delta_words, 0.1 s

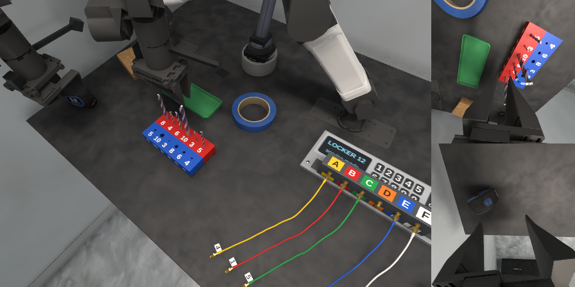R -382 457 456, -2 100 4, 88 3 -47, 75. L -101 447 391, -6 100 4, -48 1 -88, 20. Camera 575, -6 85 52, 100 7 0

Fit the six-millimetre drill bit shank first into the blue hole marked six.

L right 1 down 3 cw 1 tipright 1
